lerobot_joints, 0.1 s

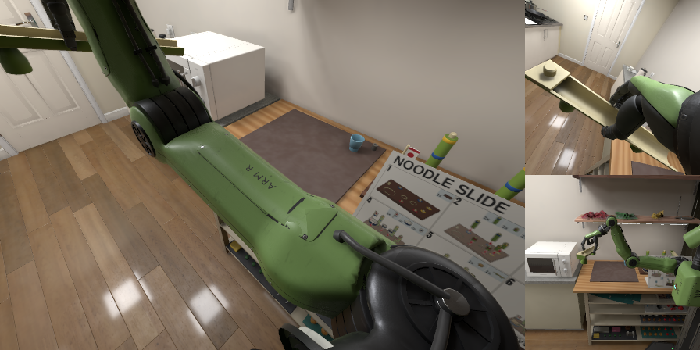R joints 92 -7 65 -111 13, 678 -77 477, 16 15 -98, 99 -7 15, 41, tips 16 17 124, 24 74 126, 6 74 126, -10 43 56. Torso joints 646. Base. Head -40 45. Camera 113 -52 574, 54 -46 -70, -64 -77 0
{"j1.pos": 92.1, "j2.pos": -6.6, "j3.pos": 64.8, "j4.pos": -110.5, "j5.pos": 13.4, "grip.pos": 43, "thumb_x.pos": 15.5, "thumb_y.pos": 17.5, "thumb_z.pos": 124.3, "index_x.pos": 23.6, "index_y.pos": 73.7, "index_z.pos": 125.7, "middle_x.pos": 6.1, "middle_y.pos": 73.8, "middle_z.pos": 125.7, "ring_x.pos": -9.8, "ring_y.pos": 43.4, "ring_z.pos": 55.9, "t1.pos": 646.0, "forward.pos": 0.0, "left.pos": 0.0, "turn_left.pos": 0.0, "pan.pos": -39.9, "tilt.pos": 44.8}

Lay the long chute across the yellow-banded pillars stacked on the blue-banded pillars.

{"j1.pos": 92.1, "j2.pos": -6.6, "j3.pos": 65.0, "j4.pos": -110.7, "j5.pos": 13.4, "grip.pos": 28, "thumb_x.pos": 17.3, "thumb_y.pos": 37.5, "thumb_z.pos": 120.3, "index_x.pos": 22.5, "index_y.pos": 63.7, "index_z.pos": 123.7, "middle_x.pos": 5.7, "middle_y.pos": 63.8, "middle_z.pos": 123.1, "ring_x.pos": -9.8, "ring_y.pos": 43.5, "ring_z.pos": 55.9, "t1.pos": 646.0, "forward.pos": -1.2, "left.pos": 0.1, "turn_left.pos": -6.8, "pan.pos": -39.9, "tilt.pos": 44.8}
